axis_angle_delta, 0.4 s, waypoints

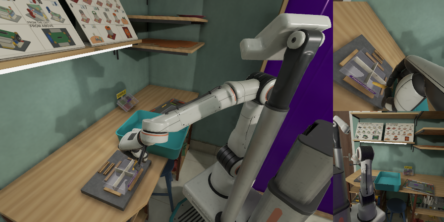R 315 368 96, 15 -30 -94, 88 48 -2, 0, tips 25 54 155, 26 78 157, 9 63 93, -14 60 84, -31 58 76. Base. Camera -177 585 652, 69 -52 -49, -58 -81 4

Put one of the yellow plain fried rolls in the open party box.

position: -0.3 0.4 -2.4; rotation: -0.43 0.64 0.63 2.4; thumb: 0.1 0.3 -0.2; index: 0.0 -0.2 -0.1; middle: 0.0 0.0 0.1; ring: 0.0 0.0 0.0; little: 0.0 0.1 -0.1
base: 0.0 0.0 0.0
